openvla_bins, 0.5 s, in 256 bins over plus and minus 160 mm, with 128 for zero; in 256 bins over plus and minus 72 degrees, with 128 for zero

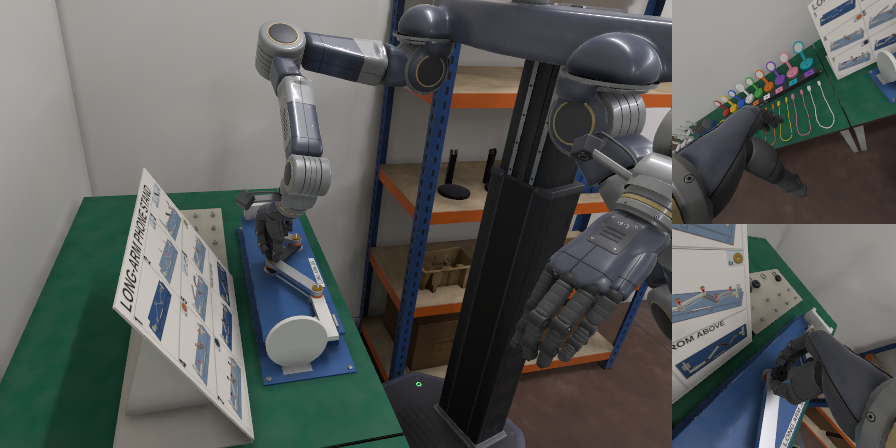R -132 55 987, -6 88 47, -51 -43 74, 21, tips 15 26 124, 24 62 126, 6 62 125, -10 40 66, -22 39 59. L 249 113 536, -6 88 47, 86 -19 47, 96, tips 15 12 123, 21 -106 124, 4 -106 125, -13 -107 122, -28 -104 102. Base. Camera 613, 6 -88 -47

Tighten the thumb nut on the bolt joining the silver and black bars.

128 128 128 123 200 166 13 130 133 126 128 124 126 127 124 126 128 128 125 128 128 126 128 128 128 128 128 128 255 128 128 128 128 128 128 128 128 128 128 128 128 128 128 128 128 128 128
